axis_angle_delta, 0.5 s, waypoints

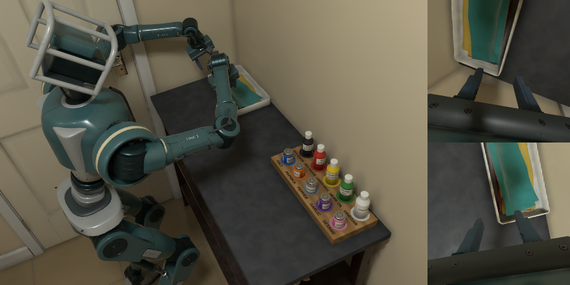R 589 60 945, 33 33 -89, 94 -23 26, 56. L 638 262 952, 30 6 -95, -93 22 -28, 55. Base. Camera -150 -1011 1897, 37 62 -69, 80 -60 -11

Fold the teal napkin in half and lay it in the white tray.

right position: -5.0 -5.8 4.1; rotation: 0.51 0.86 -0.04 2.9; gripper: 7.4
left position: -4.8 -4.0 4.0; rotation: 0.47 0.86 0.19 2.9; gripper: 7.4
base: 0.0 0.0 0.0
